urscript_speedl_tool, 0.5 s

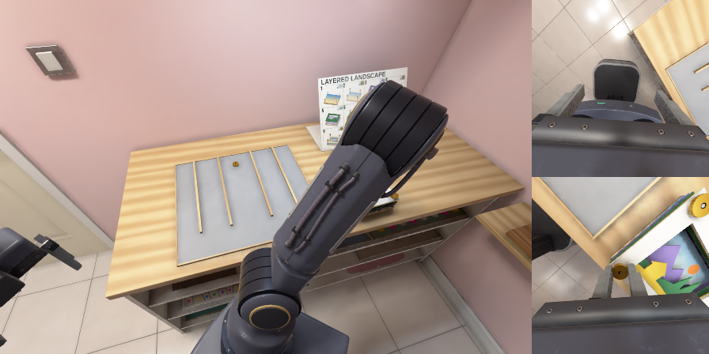R 272 613 430, -1 100 0, 32 0 95, 23. L -362 400 105, 0 100 0, 43 0 90, 110. Base. Head -64 48. Camera 692, 0 74 67, 100 0 0

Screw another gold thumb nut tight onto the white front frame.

speedl(in_tool([0.000, 0.000, 0.007, 0.00, 0.00, 0.19]), a=5) # right
rq_move(255) # right
speedl(in_tool([0.000, -0.001, 0.000, 0.00, 0.00, 0.00]), a=5) # left
rq_move(0) # left
set_base([0.000, 0.000, 0.000])
set_head([0.00, 0.00])
